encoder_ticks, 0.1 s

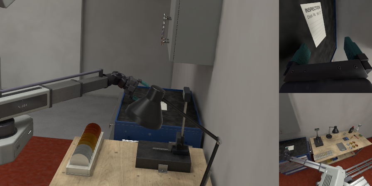R joints -54 185 185 -60 -57 162, 670 627 138, 91 2 -42, 42 1 91, 93. Torso joints 644. Base. Camera 651 -1435 794, 0 95 -30, 100 3 8
1434,185,185,1363,1403,3894,93,644,0,0,2048

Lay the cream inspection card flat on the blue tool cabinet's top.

1417,167,167,1291,1423,3934,93,644,0,0,2048
